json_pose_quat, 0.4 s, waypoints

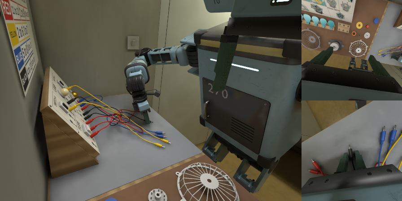R 273 -287 21, -31 6 -95, 23 97 -1, 22. L 398 220 369, 0 0 -100, 0 -100 0, 110. Base. Camera 621 319 441, -47 -79 -41, -87 48 7
{"right": {"position": [0.273, -0.287, 0.021], "rotation": [0.158, -0.116, -0.980, -0.014], "gripper": 0.022}, "left": {"position": [0.398, 0.220, 0.369], "rotation": [0.000, 1.000, 0.001, 0.000], "gripper": 0.110}, "base": [0.000, 0.000, 0.000]}

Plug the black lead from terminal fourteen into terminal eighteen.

{"right": {"gripper": 0.000}, "left": {"position": [0.398, 0.219, 0.369]}}
